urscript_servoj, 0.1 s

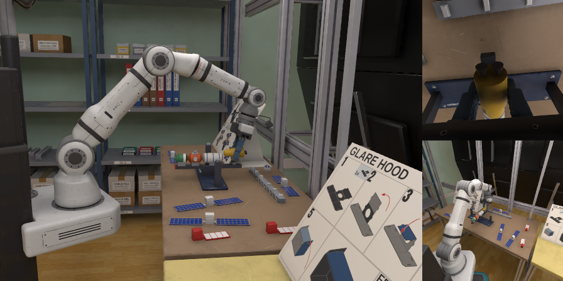R joints 19 36 78 3 82 10, 590 -173 91, -25 13 -96, -49 -87 1, 34. Torso joints 357. Base. Camera -297 -1170 429, 60 77 -21, 79 -61 2
servoj([0.3339, 0.6361, 1.3681, 0.0448, 1.4225, 0.1713])
rq_move(175)
set_torso([0.357])
set_base([0.000, 0.000, 0.0000])

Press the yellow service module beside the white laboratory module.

servoj([0.3336, 0.6387, 1.3756, 0.0449, 1.4095, 0.1702])
rq_move(253)
set_base([0.000, 0.000, 0.0001])
